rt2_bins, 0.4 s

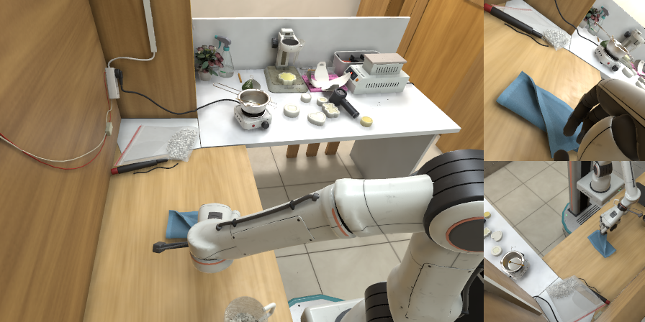R 408 -311 41, 0 -8 -100, -18 -98 8, 12, tips 24 43 155, 25 90 156, 9 62 106, -14 57 94, -30 56 84. Camera 433 153 809, -16 -70 -69, -98 17 5

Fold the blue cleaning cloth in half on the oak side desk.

0 121 137 123 122 129 124 233 128 128 128 128 128 128 128 128 128 128 128 128 128 128 128
